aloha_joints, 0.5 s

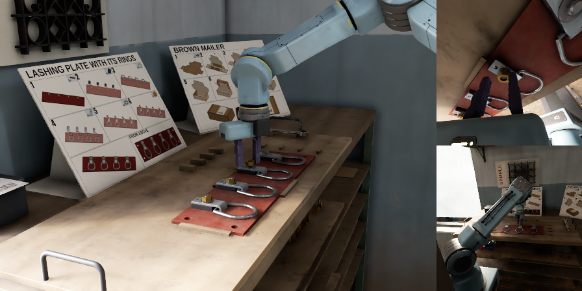R joints 43 57 48 85 -66 70 -145, 627 -162 872, 0 0 -100, -61 -79 0, 32. Torso joints 493. Base. Camera 256 816 1187, 41 -87 -26, -91 -42 -2
[0.746, 0.991, 0.842, 1.482, -1.151, 1.225, -2.530, 0.45, 0.493, 0.000, 0.000, 0.000]

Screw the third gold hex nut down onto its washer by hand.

[0.751, 0.999, 0.853, 1.477, -1.165, 1.234, -2.615, 0.00, 0.493, 0.000, 0.000, 0.000]
